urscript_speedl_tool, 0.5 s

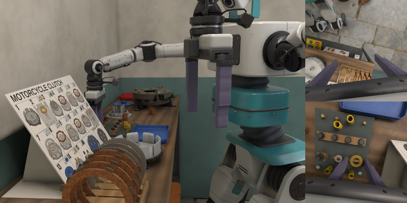R -241 350 1174, 0 100 1, -11 1 -99, 57. L 111 151 604, 0 100 0, 28 0 -96, 128. Base. Camera 1196, 0 20 98, 100 2 0

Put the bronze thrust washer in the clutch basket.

speedl(in_tool([0.001, 0.000, 0.000, 0.00, 0.00, 0.00]), a=5) # right
rq_move(190) # right
speedl(in_tool([0.000, 0.000, 0.000, 0.00, 0.00, 0.00]), a=5) # left
rq_move(0) # left
set_base([0.000, 0.000, 0.000])
